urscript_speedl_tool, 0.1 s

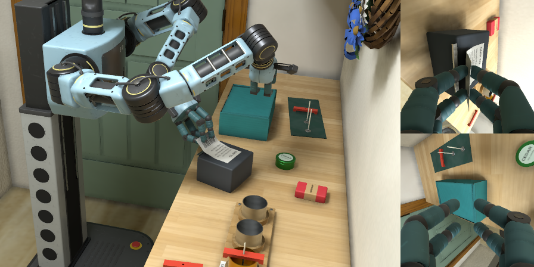R 207 551 1355, 21 75 63, -23 67 -71, 17, tips 19 -17 131, 19 16 131, -19 17 131, -19 -17 131. L 46 681 1271, 64 59 -49, 49 -81 -32, 0, tips 19 7 131, 19 -6 131, -19 -6 131, -19 8 131. Base. Camera 785, 2 47 88, 100 -5 0

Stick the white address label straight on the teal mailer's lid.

speedl(in_tool([0.000, 0.000, 0.000, 0.00, 0.00, 0.00]), a=5) # right
rq_move(215) # right
set_thumb([0.000, 0.000, 0.000]) # right
set_index([0.000, 0.000, 0.000]) # right
set_middle([0.000, 0.000, 0.000]) # right
set_ring([0.000, 0.000, 0.000]) # right
speedl(in_tool([0.000, 0.179, -0.025, 0.11, -0.06, 0.04]), a=5) # left
rq_move(255) # left
set_thumb([0.000, 0.000, 0.000]) # left
set_index([0.000, 0.000, 0.000]) # left
set_middle([0.000, 0.000, 0.000]) # left
set_ring([0.000, 0.000, 0.000]) # left
set_base([0.000, 0.000, 0.00])
